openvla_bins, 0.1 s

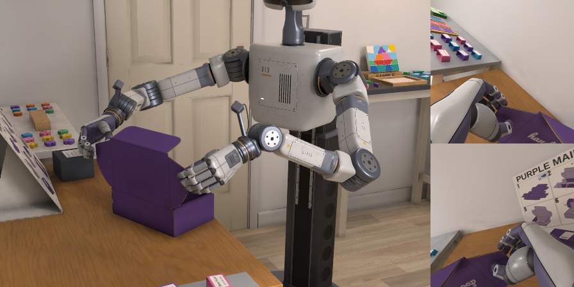R -325 13 1668, 30 65 -69, -95 11 -31, 26, tips 15 27 124, 21 68 125, 4 67 125, -13 68 121, -27 69 109. L -73 74 1464, -88 37 29, 18 -29 94, 27, tips 15 -26 124, 21 -67 125, 4 -69 125, -13 -67 122, -27 -69 109. Base. Camera 1493, 0 -96 -28

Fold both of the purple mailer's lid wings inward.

128 128 128 128 128 128 63 128 130 127 128 127 128 128 128 128 128 128 128 128 128 128 128 128 128 128 128 128 55 128 127 128 128 128 128 128 128 128 128 128 128 128 128 128 128 128 128
